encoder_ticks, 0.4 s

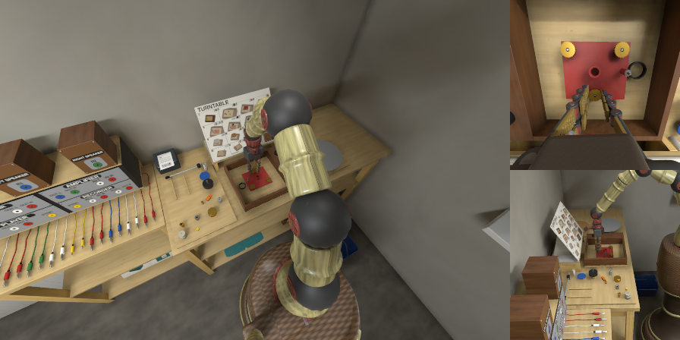R joints 8 23 34 84 0 39 166, 618 -86 64, -1 0 -100, -9 100 0, 25. Torso joints 277. Base. Camera 46 160 899, 54 -24 -80, -41 -91 0
2144,2315,2429,3004,2050,2494,3938,25,277,0,0,2048

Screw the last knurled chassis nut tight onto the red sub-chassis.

2144,2315,2429,3004,2050,2495,3927,40,277,0,0,2048
